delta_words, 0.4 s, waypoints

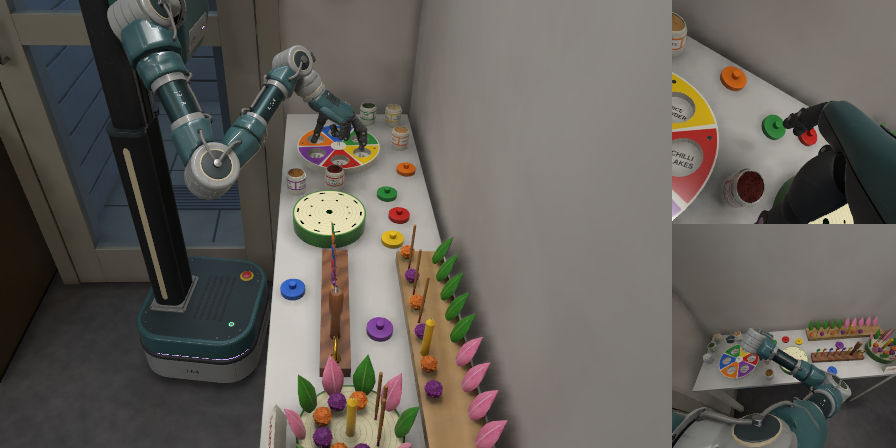R 18 706 1162, 0 100 0, 99 0 -15, 96, tips 15 -12 123, 23 106 124, 6 106 125, -10 40 66, -21 39 60. Base. Camera 841, 1 64 77, 100 -2 0

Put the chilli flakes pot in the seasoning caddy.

R left 4 down 14 near 5 close 18t500512501i501485501m500487500r500500500l500500500
